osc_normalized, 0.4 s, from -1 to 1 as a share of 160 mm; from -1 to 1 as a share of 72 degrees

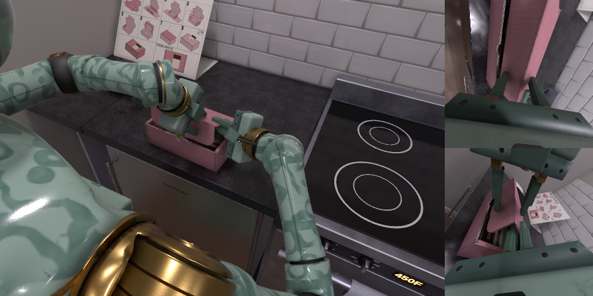R 502 -80 123, 38 91 -19, 45 0 89, 6. L 479 -37 126, 59 -3 -81, 81 -5 59, 43. Base. Camera 14 -317 548, 67 30 -68, 43 -90 3

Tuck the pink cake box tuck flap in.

[-0.036, -0.015, -0.098, 0.002, -0.108, -0.006, 0.64, -0.049, 0.006, -0.114, -0.009, -0.120, 0.004, 0.22, 0.000, 0.000, 0.000]
